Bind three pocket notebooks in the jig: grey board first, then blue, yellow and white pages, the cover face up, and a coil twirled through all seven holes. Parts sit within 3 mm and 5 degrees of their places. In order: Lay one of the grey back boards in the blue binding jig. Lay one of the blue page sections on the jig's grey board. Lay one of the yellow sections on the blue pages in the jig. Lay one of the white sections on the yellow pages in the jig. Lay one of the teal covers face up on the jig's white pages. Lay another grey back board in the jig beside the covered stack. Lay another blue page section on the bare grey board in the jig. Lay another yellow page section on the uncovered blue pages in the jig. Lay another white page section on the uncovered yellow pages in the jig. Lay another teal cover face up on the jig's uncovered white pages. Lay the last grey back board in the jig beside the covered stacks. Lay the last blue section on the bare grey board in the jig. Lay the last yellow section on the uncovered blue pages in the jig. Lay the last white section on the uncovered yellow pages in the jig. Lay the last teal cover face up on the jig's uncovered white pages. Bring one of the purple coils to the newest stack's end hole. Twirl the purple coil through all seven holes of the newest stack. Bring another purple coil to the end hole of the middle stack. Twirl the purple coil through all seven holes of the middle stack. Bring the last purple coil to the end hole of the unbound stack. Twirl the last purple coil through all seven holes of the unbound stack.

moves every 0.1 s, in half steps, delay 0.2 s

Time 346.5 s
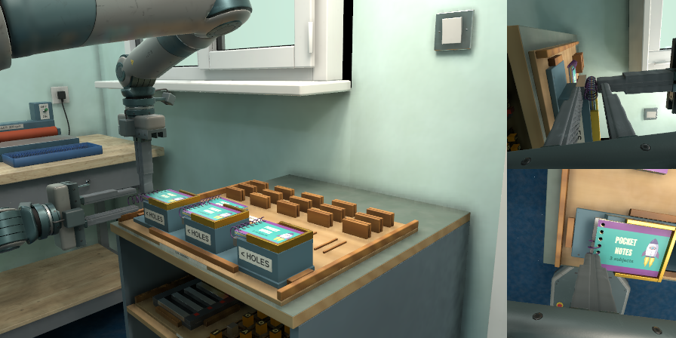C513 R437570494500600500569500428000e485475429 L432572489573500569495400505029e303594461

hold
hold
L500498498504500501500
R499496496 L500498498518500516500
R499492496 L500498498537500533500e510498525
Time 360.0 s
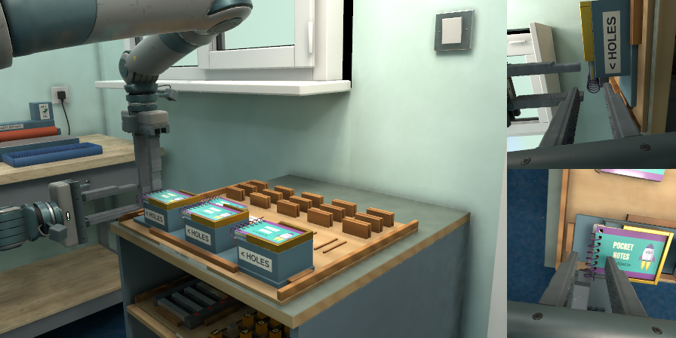C513 R439568495500600500568500427040e485474429 L432572491573500569520596480035e316585494

L501508496386500393500e474520447
L503506494384500393500e478520444
L505506491384500393500e480520442
L505504491384500393500e484520442
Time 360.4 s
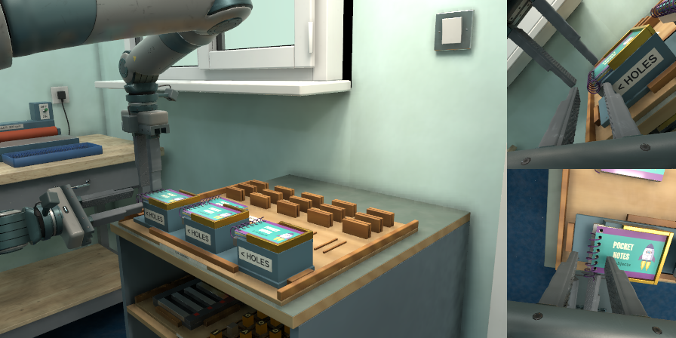C513 R439568495500600500568500427040e485474429 L432573491572500569563541434035e311589485

L505502489386500393500e486518441
L507498489386500393500e488516439
L507496489386500395500e489516437
L507496491386500395500e491514437
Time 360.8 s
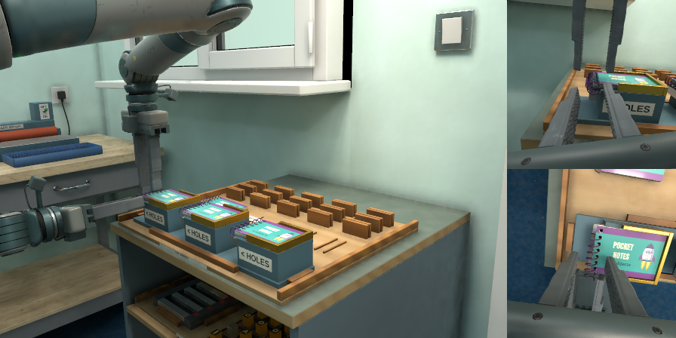C513 R439568495500600500568500427040e485474429 L433574490572500569562457435035e308592475

L505494493386500395500e491514437
L503490494386500395500e491512437
L501492494410500416500e493508448
L501494496444500447500
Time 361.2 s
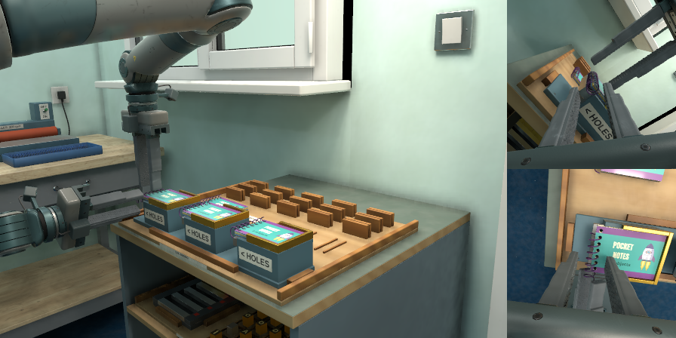C513 R439568495500600500568500427040e485474429 L435573489573500569518404481035e306594465

hold
L500498498
hold
hold
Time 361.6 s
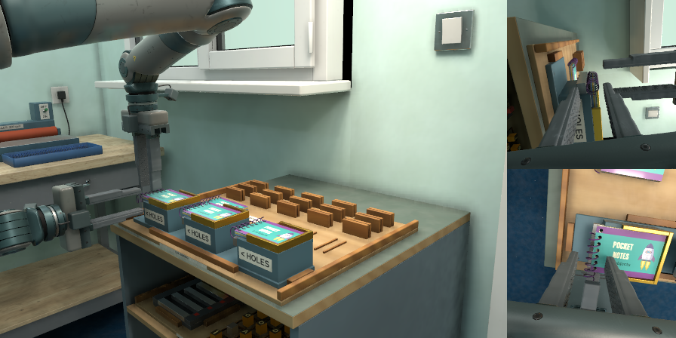C513 R439568495500600500568500427040e485474429 L435573488573500569495400505035e306594461

L498498498500500500480
hold
hold
L500498498
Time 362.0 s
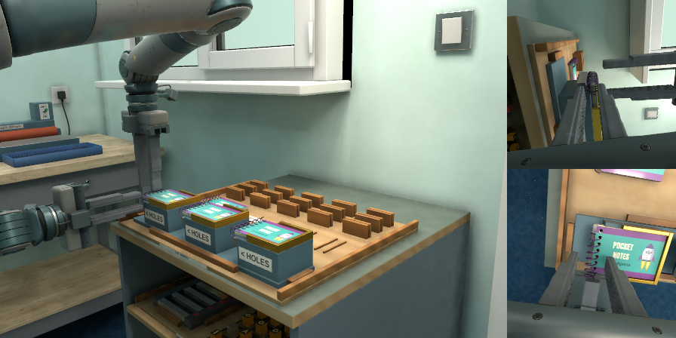C513 R439568495500600500568500427040e485474429 L435573488573500569495400505015e306594461

L500498498507500505500
L500500498525500523500
L498502500548500544500e508496531
L496504503574500568500
L495504505595500588500e512490561
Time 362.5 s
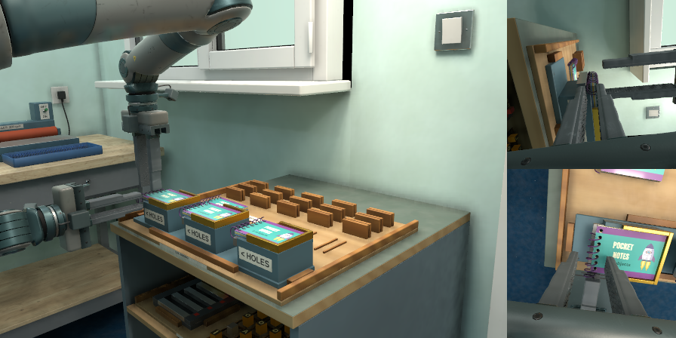C513 R439568495500600500568500427040e485474429 L435573488573500569501400499015e306594462

L495504507607500600500
L495502507614500605500e516484570
L495500507614500605500
L495500507616500607500e518480570
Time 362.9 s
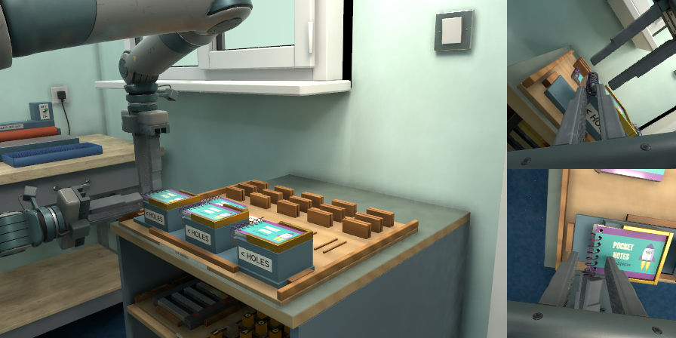C513 R439568495500600500568500427040e485474429 L434574489573500569545424453015e307593472

L493498507614500607500
L493496507616500607500e522478568
L495492507614500607500e523478565
L495490507616500607500e527478565
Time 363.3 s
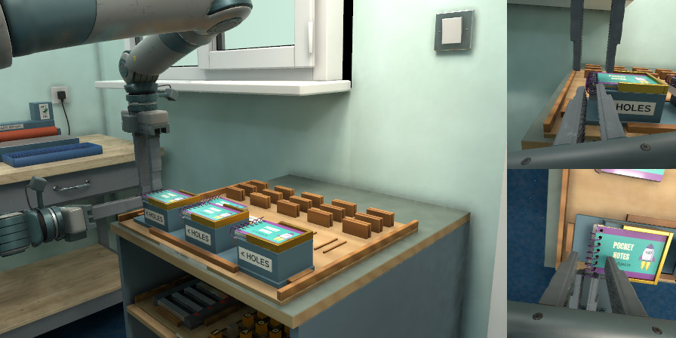C513 R439568495500600500568500427040e485474429 L433574491573500569569501427015e310590482

L497490505614500607500e529476561
L498488502614500607500e530476556
L500486500614500605500e536476554
L502488500616500607500e538476553
